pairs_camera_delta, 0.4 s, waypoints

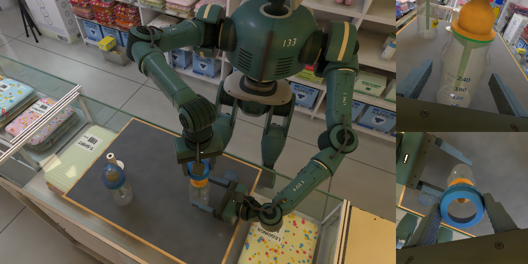R 1 96 707, 1 63 77, -97 19 -14, 61. L 17 181 800, -84 -22 49, 50 -67 56, 84. Base. Camera 817, 0 -63 -77

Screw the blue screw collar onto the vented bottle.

R: position x=+0 y=+0 z=+0 grip=-10 | L: position x=-16 y=-5 z=+10 rotation rx=+0.0 ry=-0.2 rz=-0.2 | base forward=+0 left=+0 turn_left=+0.0
